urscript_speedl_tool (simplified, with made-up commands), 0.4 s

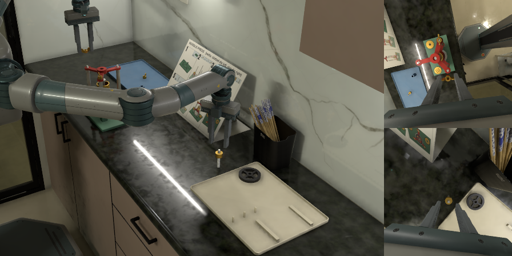R 110 1025 1588, 0 100 0, 88 1 -47, 47. L -426 852 2009, 0 100 1, -89 0 -46, 38. Base. Camera 1140, 1 52 85, 100 -1 0

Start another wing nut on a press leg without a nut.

right: speedl(in_tool([0.001, 0.000, 0.001, 0.00, 0.00, 0.00]), a=5)
right: rq_move(161)
left: speedl(in_tool([0.001, 0.000, 0.014, 0.00, 0.01, 0.00]), a=5)
left: rq_move(255)
set_base([0.000, 0.000, 0.000])
